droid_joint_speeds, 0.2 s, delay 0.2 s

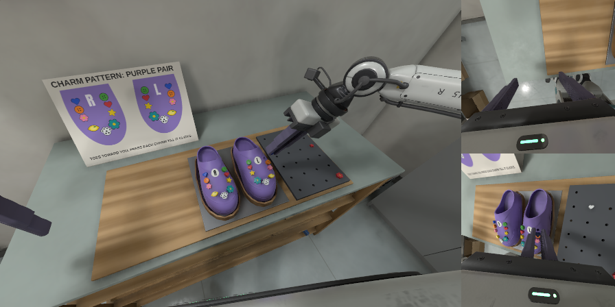R joints 97 61 -99 111 -76 60 35, 466 -175 963, 15 45 -88, 21 -88 -42, 14. L joints 107 94 -85 135 -75 106 -124, 271 368 1022, 0 0 -100, 22 -98 0, 110. Torso joints 368. Base. Head -7 49. Camera 147 -9 1334, 65 -8 -76, -12 -99 0

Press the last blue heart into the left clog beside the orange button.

[-0.10, -0.10, -0.04, -0.03, -0.10, -0.12, 0.05, 0.97, 0.00, 0.00, 0.00, 0.01, 0.00, 0.00, 0.00, 0.14, 0.000, 0.000, 0.000, 0.00, 0.00, 0.00]
